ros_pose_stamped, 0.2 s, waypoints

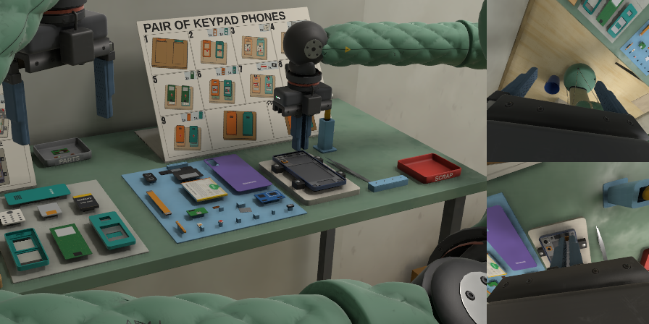R 651 -314 49, -1 0 -100, -39 -92 0, 7. L 550 327 302, 0 0 -100, 0 -100 0, 110. Camera -111 798 604, 58 -71 -41, -77 -64 3
right_pose: {position: {x: 0.6505, y: -0.3144, z: 0.0486}, orientation: {x: 0.980, y: -0.201, z: -0.004, w: 0.001}}
right_gripper: {position: 0.0072}
left_pose: {position: {x: 0.5499, y: 0.3269, z: 0.3024}, orientation: {x: -1.000, y: 0.000, z: 0.001, w: 0.001}}
left_gripper: {position: 0.1100}

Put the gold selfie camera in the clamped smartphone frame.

right_pose: {position: {x: 0.6514, y: -0.3164, z: 0.0410}, orientation: {x: 0.980, y: -0.201, z: -0.003, w: 0.003}}
right_gripper: {position: 0.0070}
left_pose: {position: {x: 0.5496, y: 0.3270, z: 0.3025}, orientation: {x: -1.000, y: 0.000, z: 0.000, w: 0.001}}
